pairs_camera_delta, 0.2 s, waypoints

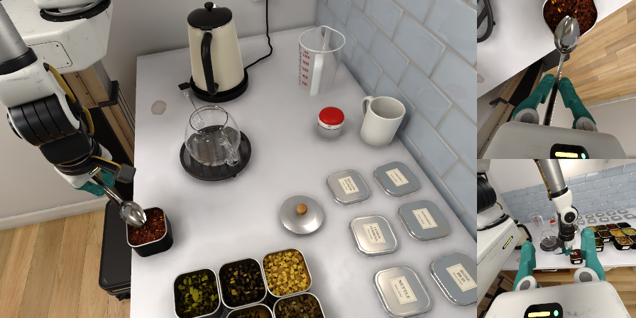R -443 -55 357, 96 -21 18, 28 69 -67, 72. L -250 46 555, -1 53 85, -60 68 -43, 7. Camera 587, -7 -63 -78

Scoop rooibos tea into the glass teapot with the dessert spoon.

R: position x=+0 y=+0 z=+0 rotation rx=-0.1 ry=+0.0 rz=-0.1 | L: position x=+4 y=+14 z=+15 rotation rx=+0.8 ry=-1.0 rz=+0.7 grip=-6
